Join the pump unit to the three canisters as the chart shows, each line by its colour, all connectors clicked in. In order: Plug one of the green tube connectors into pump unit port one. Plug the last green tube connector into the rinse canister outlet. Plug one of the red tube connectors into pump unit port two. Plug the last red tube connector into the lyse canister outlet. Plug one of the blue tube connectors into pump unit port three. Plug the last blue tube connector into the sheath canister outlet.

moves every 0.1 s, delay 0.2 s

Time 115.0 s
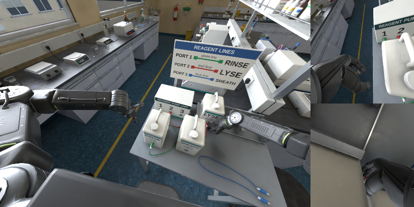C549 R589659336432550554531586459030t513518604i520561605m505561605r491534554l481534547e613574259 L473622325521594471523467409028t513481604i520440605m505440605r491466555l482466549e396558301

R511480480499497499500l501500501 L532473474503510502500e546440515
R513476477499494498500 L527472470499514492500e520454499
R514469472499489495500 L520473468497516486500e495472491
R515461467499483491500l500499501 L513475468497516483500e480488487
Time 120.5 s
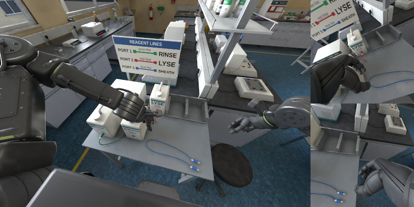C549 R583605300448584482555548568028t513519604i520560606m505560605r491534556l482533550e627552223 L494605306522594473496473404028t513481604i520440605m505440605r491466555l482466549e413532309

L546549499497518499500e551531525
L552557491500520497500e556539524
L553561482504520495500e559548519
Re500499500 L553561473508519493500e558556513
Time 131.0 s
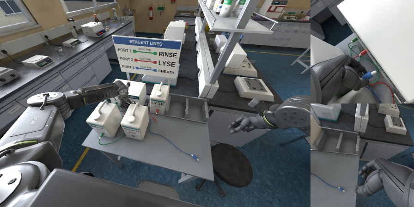C549 R583604300448584482555548568028t513519604i520560606m505560605r491534556l482533550e627552223 L455647370556583504582445484010t513474604i520451606m505452605r492464547l482465542e407572306

Lt504484495i497514494m500504499
Lt504486496i498513495m500503499
hold
L500499499
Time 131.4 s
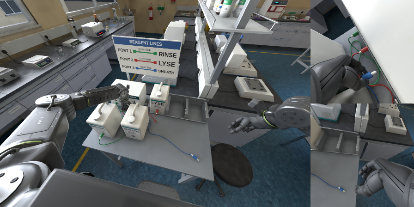C549 R583604300448584482555548568028t513519604i520560606m505560605r491534556l482533550e627552223 L455652370558581505581442494009t513474604i521452606m505452605r492464547l482465542e409575307

L500501500500501500500t504485495i496512495
L501504501499502500500
L501508502498503500500
L501512502498504500500
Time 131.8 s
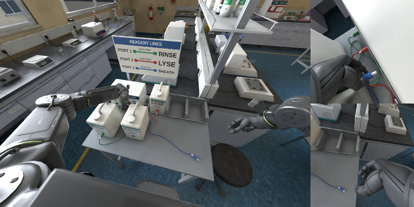C549 R583604300448584482555548568028t513519604i520560606m505560605r491534556l482533550e627552223 L455652370558581505582442494010t513475604i521453605m505452605r492464547l482465542e410575307

L500514502498504500500
L500514501
L500512501499502500500
L500508501
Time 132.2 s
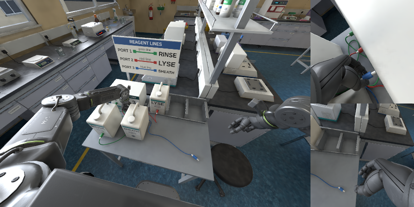C549 R583604300448584482555548568028t513519604i520560606m505560605r491534556l482533550e627552223 L455656371558581501581442492010t513474604i520452606m505452605r492464547l482465542e413577308

L500504502
L501502502
L501500503
L501500504
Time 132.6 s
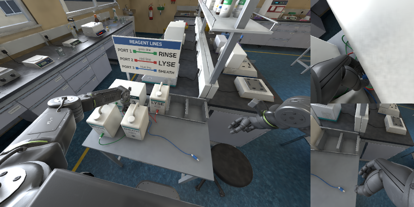C549 R583604300448584482555548568028t513519604i520560606m505560605r491534556l482533550e627552223 L455659371558581499581442491010t513474604i520452606m505452605r492464547l482465542e415579308

L500499504
L501499504
L500499503
hold
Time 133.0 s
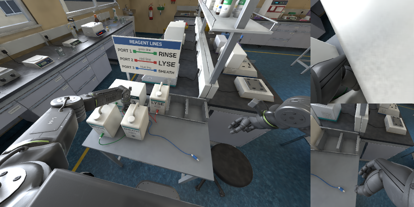C549 R583604300448584482555548568028t513519604i520560606m505560605r491534556l482533550e627552223 L456659373558581499581442491010t513474604i520452606m505452605r492464547l482465542e417579309

L500499501t504483494i498514494
Lt504481493m500504498
Lt504479492i497516493m500505498
hold
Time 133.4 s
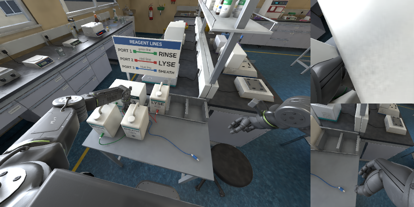C549 R583604300448584482555548568028t513519604i520560606m505560605r491534556l482533550e627552223 L456659374558581499581442491010t513474604i520452606m505452605r492464547l482465542e418579310

Lt505476490i495518491m499508496
L501498502t506470486i495521489m499511495
L502498504t507469485i495522489m499512494
L503498506t507468484i494523488m500513494
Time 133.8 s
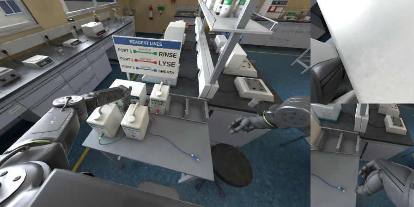C549 R583604300448584482555548568028t513519604i520560606m505560605r491534556l482533550e627552223 L456659374558581499581442491009t512473604i521452606m505452605r492464547l482465542e418579310

L504498507
L505498507i495524488m500512494
L506497509
L506496510
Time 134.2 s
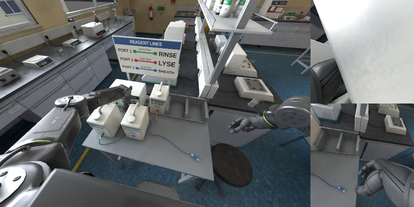C549 R583604300448584483555548568028t513519604i520560606m505560605r491534556l482533550e627552224 L456659375558582499581442491008t513473604i520452606m506453605r492464547l482465542e420580311

L507496510
L506497507
L506496507t505468484i495520491m500515491
hold
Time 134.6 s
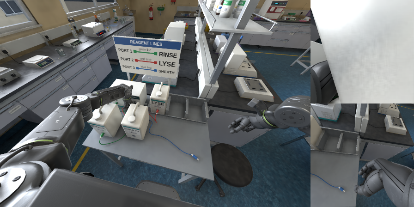C549 R583604301448584483555548568028t513519604i520560606m505560605r491534556l482533550e627552224 L457659377558582498581442492008t512472604i521451606m504452605r492464547l482465542e423580312

hold
hold
hold
L503498502t506471486
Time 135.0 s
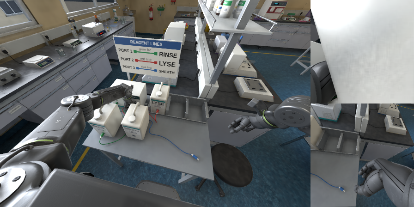C549 R583604301448584483555548568028t513519604i520560606m505560605r491534556l482533550e628552225 L458659378557582498582443492008t510471603i521450606m503452605r492464547l482465542e424580313

L502499498t506473488i495519492m502514493
L500499496t505475489i495518492m502513493
L499499495t505476490i495517493m501512494
L500499496t502477490
Li497516493
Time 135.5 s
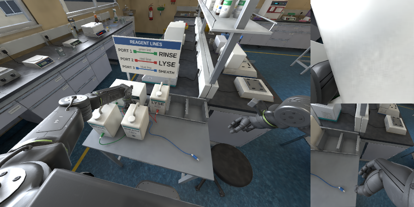C549 R583604301448584482555548568028t513519604i520560606m505560605r491534556l482533550e627552224 L457659377558582499581442492008t512472604i521450607m506452605r492464547l482465542e422580311

Lt501478491i498516494m499511495
hold
hold
hold
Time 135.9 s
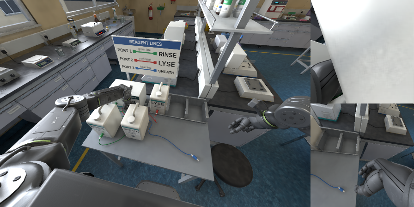C549 R583604300448584482555548568028t513519604i520560606m505560605r491534556l482533550e627552223 L457659375558581499581442491008t513472604i520450607m506452605r492464547l482465542e420580310

L500500498t500489496i499508497m499506497
L500499499t500499500i500499500m499500500
Lt500501500m500499500
L500499500t500501500i499498500m500498500
Lt500502500i499498500m501498500
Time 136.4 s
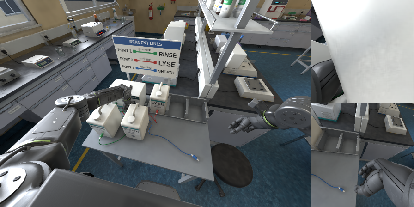C549 R583604300448584482555548568028t513519604i520560606m505560605r491534556l482533550e627552223 L457659375558581499581442491011t514473604i521449607m506451605r492464547l482465542e420580310

L499497499t500502500i499498500m500497500
L496492497t499508500i499491499m500490500r500501503l500501503
L493486496i500492499m500489499
L491481494501501500500t499505500i500494499m499492500r500502506l501502505
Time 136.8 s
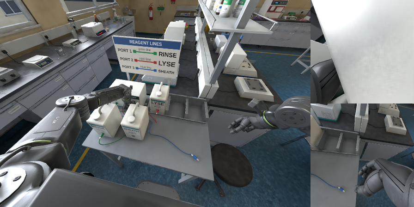C549 R583604300448584482555548568028t513519604i520560606m505560605r491534556l482533550e627552223 L457659376558581499581442491016t513475604i520446607m506448606r492464547l482465542e420580310

L492477493502503500500i500499499m499498500l500501502e482485497
L495474493502504500500r500500503
L498473493503505500500r500500502l500500501
L502471494504507500500
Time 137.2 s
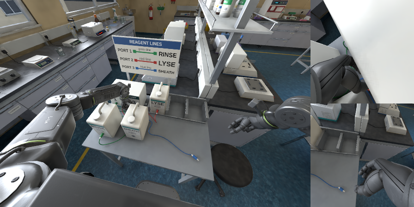C549 R583604300448584482555548568028t513519604i520560606m505560605r491534556l482533550e627552223 L454653374558582499581443489029t512481604i520440605m505439605r492466553l482467547e415577309

L505469494505508500500r500500502
L507467494505510499500l500500501
L509466494506510499500r500500501l500500501
L511466493506512499500l500500501
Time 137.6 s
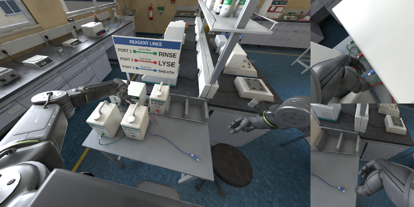C549 R583605300448584482555548568028t513519604i520560606m505560605r491534556l482533550e627552223 L455643372557582499580444480029t512481604i520440605m505440605r492466554l482467548e409572307

L514465493507513499500l501500502
L516464492507514499500
L520463491508515498500l500500501e492486497
L524461488509518498500e492485497
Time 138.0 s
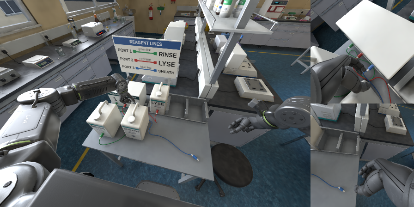C549 R583605300448584482555548568028t513519604i520560606m505560605r491534556l482533550e627552223 L459632371558581497576445466029t512481604i520440605m505440605r492466555l482467549e404567306

L529461485510521497500e494486498
L533463482510523498500e496488499
L536468479510523498500
L539475476510524499500
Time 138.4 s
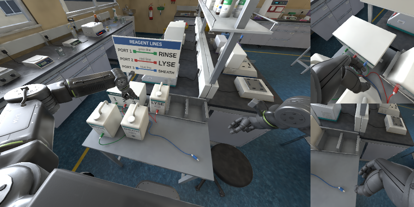C549 R583605300448584482555548568028t513519604i520560606m505560605r491534556l482533550e627552223 L467620367559581494566448445029t512481604i520440605m505440605r492466555l482467550e401563305

L541481473509524499500
L542489470509524500500
L544495468508524501500
L546503464509524502500e517504511
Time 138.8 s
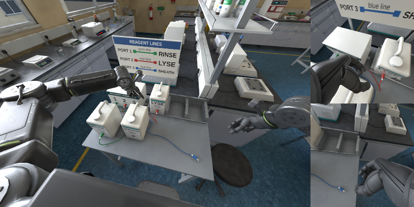C549 R583604300448584482555548568028t513519604i520560606m505560605r491534556l482533550e627552223 L480612359557581487548455424029t512481604i520440605m505440605r492466555l482467550e401560305

L550508460509525502500e521506513
L554516455511527503500e526509515
L557522452511529503500e532515516
L558529450512529503500e538520516
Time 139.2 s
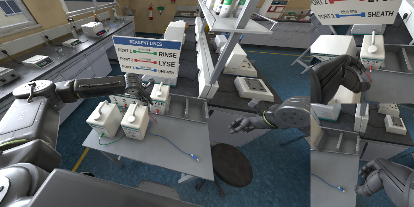C549 R583604300448584482555548568028t513519604i520560606m505560605r491534556l482533550e627552223 L495613347550584481525465410029t512481604i520440605m505440605r492466555l482467550e406561308

L557534449511529503500e542523515
L555539449511528503500e545525513
L553542450511528503500e548529509
L551545451511527503500e550530506
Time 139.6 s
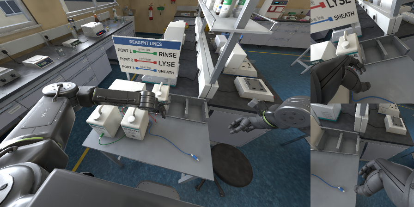C549 R583605300448584482555548568028t513519604i520560606m505560605r491534556l482533550e627552223 L513623331540589478495478403029t512481604i520440605m505440605r492466555l482467550e417567313

L550548451511527503500e553531502
L549550452512527504500
L549550452512527505500
L547548454513526506500
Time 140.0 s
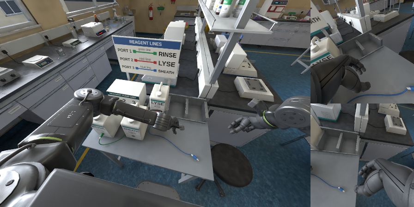C549 R583604300448584482555548568028t513519604i520560606m505560605r491534556l482533550e627552223 L530638315529593478466489407029t512481604i520440605m505440605r492466555l482467550e434576316

L544545457513525505500e558524486
L538538463512521505500e550518486
L530530471510517504500e542514486
L518519481507510502500e527509490
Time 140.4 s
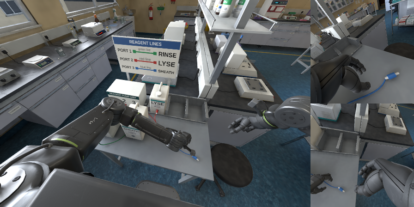C549 R583605300448584482555548568028t513519604i520560606m505560605r491534556l482533550e627552223 L545654300517597485440498420029t512481604i520440605m505440605r492466555l482467550e453586313

L508509491e513505495
L502503497501502500500
hold
hold
